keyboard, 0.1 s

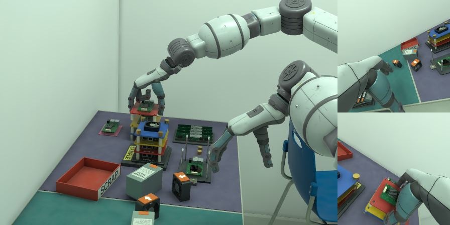R -54 590 1544, -1 100 -1, -99 0 12, 60, tips 21 3 154, 21 111 155, 9 55 80. L 215 516 1006, 0 100 0, 99 0 15, 119, tips 22 14 152, 30 -130 154, 6 -130 154. Camera 695, 2 36 93, 100 -5 0

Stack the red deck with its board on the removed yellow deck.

R> d1 f2 x15 middle 0 1 -1
